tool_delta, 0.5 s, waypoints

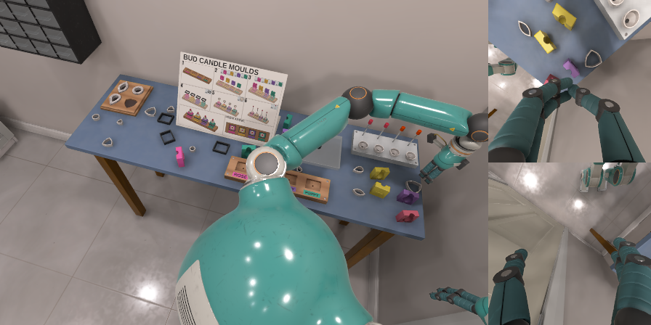R 508 718 52, 0 100 0, -41 0 91, 126, tips 0 -75 146, 12 74 147, -12 74 147. L 600 757 463, 1 100 0, 89 0 45, 0, tips 0 6 145, 12 -4 146, -12 -4 146. Base. Camera 929, 2 83 56, 100 -3 0

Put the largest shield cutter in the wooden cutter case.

R500500500 L507518531500500527564t500537501i500463500m500463500 B500500500
